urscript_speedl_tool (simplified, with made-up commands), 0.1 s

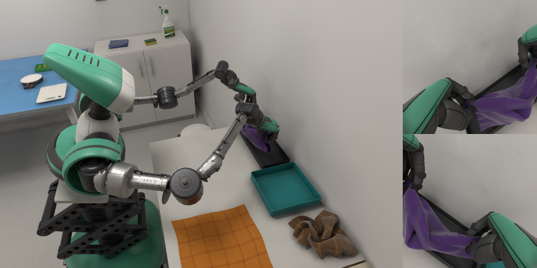R 216 680 811, -3 99 14, 94 -2 35, 0, tips 10 49 121, 25 51 125, 4 60 127, -13 50 122, -28 51 109. L 172 654 976, 4 99 -14, -99 2 -15, 0, tips 18 -49 120, 24 -61 126, 5 -54 124, -12 -53 121, -28 -54 109. Base. Camera 802, -3 63 78, 100 5 0

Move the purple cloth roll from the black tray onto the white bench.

right: speedl(in_tool([0.015, -0.083, -0.001, 0.00, 0.00, 0.00]), a=5)
right: rq_move(255)
right: set_thumb([0.000, 0.000, 0.000])
right: set_index([0.000, 0.000, 0.000])
right: set_middle([0.000, 0.000, 0.000])
right: set_ring([0.000, 0.000, 0.000])
right: set_little([0.000, 0.000, 0.000])
left: speedl(in_tool([-0.001, 0.087, -0.005, 0.00, 0.00, 0.00]), a=5)
left: rq_move(255)
left: set_thumb([0.000, 0.000, 0.000])
left: set_index([0.000, 0.000, 0.000])
left: set_middle([0.000, 0.000, 0.000])
left: set_ring([0.000, 0.000, 0.000])
left: set_little([0.000, 0.000, 0.000])
set_base([0.000, 0.000, 0.00])
